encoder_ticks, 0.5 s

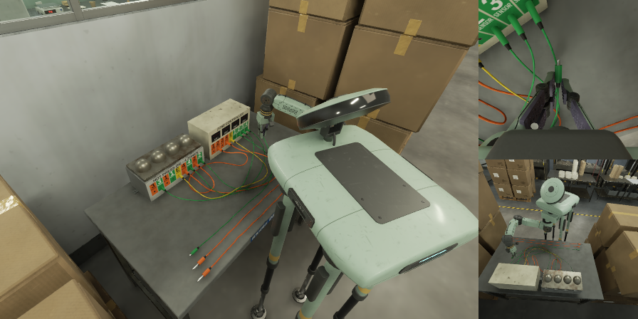R joints 62 103 -77 102 102 -96 42, 725 -77 91, 9 0 -100, 0 -100 0, 11. Torso joints 581. Base. Camera -331 499 952, 69 -28 -67, -36 -93 3
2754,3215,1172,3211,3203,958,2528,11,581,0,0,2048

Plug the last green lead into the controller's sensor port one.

2631,3205,1160,3198,3198,971,2390,0,582,0,0,2048
